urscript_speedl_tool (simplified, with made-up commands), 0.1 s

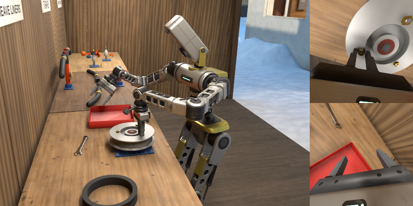R -349 583 1723, -60 71 -37, -80 -54 26, 88. L -67 644 1365, 0 100 0, -35 0 93, 25. Base. Camera 753, 0 33 94, 100 0 0

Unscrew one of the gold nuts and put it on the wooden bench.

right: speedl(in_tool([0.000, 0.000, 0.000, 0.00, 0.00, 0.00]), a=5)
right: rq_move(51)
left: speedl(in_tool([0.000, 0.001, 0.000, 0.08, 0.02, 0.31]), a=5)
left: rq_move(197)
set_base([0.000, 0.000, 0.00])
